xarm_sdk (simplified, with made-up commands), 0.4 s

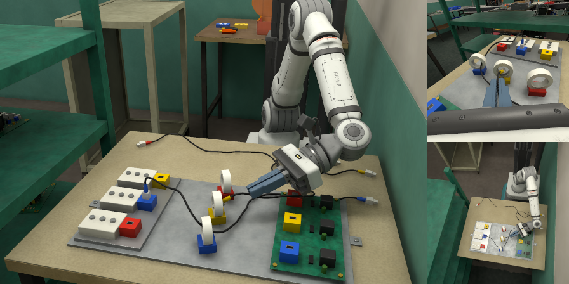R 665 -6 71, 49 -80 -34, -85 -52 0, 3. Base. Camera 1337 72 519, -87 -21 -45, -23 97 0
arm.set_servo_cartesian([665.0, -5.9, 71.4, -179.6, -69.9, -58.8])
arm.set_gripper_position(21)
base.move(0.0, 0.0, 0.0)

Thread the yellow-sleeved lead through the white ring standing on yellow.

arm.set_servo_cartesian([672.0, -30.6, 61.2, -178.8, -67.1, -60.5])
arm.set_gripper_position(2)
base.move(-0.1, 0.0, 0.0)
